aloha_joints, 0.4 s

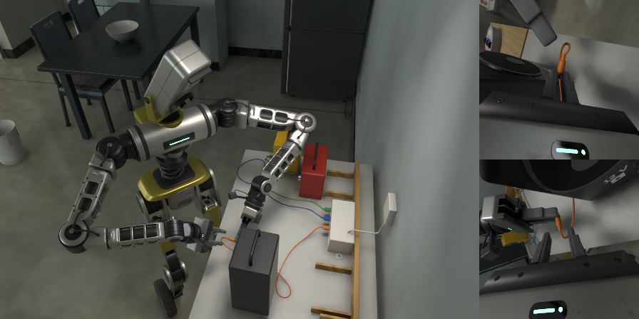R joints 67 44 -87 115 -90 41 35, 369 5 166, 0 74 -67, 44 -60 -67, 32. L joints 76 57 -109 124 -137 20 -41, 387 65 136, 34 -70 -63, -60 35 -72, 11. Torso joints 452. Base. Camera 1151 -338 1274, -66 36 -66, 51 86 -3
[1.325, 0.990, -1.907, 2.166, -2.384, 0.351, -0.716, 0.10, 1.165, 0.770, -1.515, 2.009, -1.565, 0.712, 0.613, 0.29, 0.452, 0.000, 0.000, 0.000]

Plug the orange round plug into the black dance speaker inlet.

[1.324, 0.990, -1.905, 2.167, -2.384, 0.352, -0.715, 0.00, 1.137, 0.701, -1.540, 1.962, -1.630, 0.683, 0.646, 0.16, 0.452, 0.000, 0.000, 0.000]
